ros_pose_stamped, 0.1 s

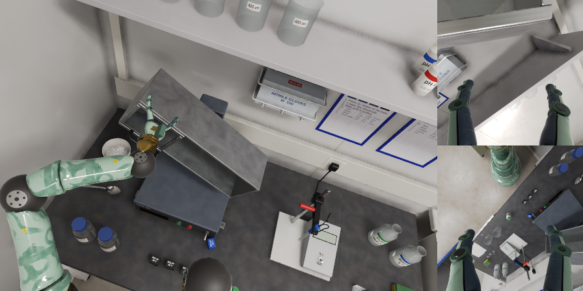R 300 46 604, 0 0 -100, 0 100 0, 83, tips 0 -50 96, 0 49 97. L 414 492 601, 62 78 4, -60 44 67, 83, tips 0 50 96, 0 -49 97. Camera 219 18 1208, 38 43 -82, 87 -45 17
right_pose: {position: {x: 0.2998, y: 0.0460, z: 0.6042}, orientation: {x: 0.000, y: -1.000, z: 0.000, w: 0.000}}
right_gripper: {position: 0.0832}
right_thumb: {thumb_x: 0.0000, thumb_y: -0.0495, thumb_z: 0.0964}
right_index: {index_x: 0.0000, index_y: 0.0490, index_z: 0.0969}
left_pose: {position: {x: 0.4139, y: 0.4919, z: 0.6009}, orientation: {x: -0.055, y: 0.691, z: 0.525, w: 0.494}}
left_gripper: {position: 0.0832}
left_thumb: {thumb_x: 0.0000, thumb_y: 0.0496, thumb_z: 0.0964}
left_index: {index_x: 0.0000, index_y: -0.0493, index_z: 0.0967}

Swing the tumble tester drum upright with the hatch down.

right_pose: {position: {x: 0.2998, y: 0.0460, z: 0.6043}, orientation: {x: 0.000, y: -1.000, z: -0.001, w: 0.000}}
left_pose: {position: {x: 0.4307, y: 0.5064, z: 0.5862}, orientation: {x: -0.121, y: 0.719, z: 0.496, w: 0.472}}
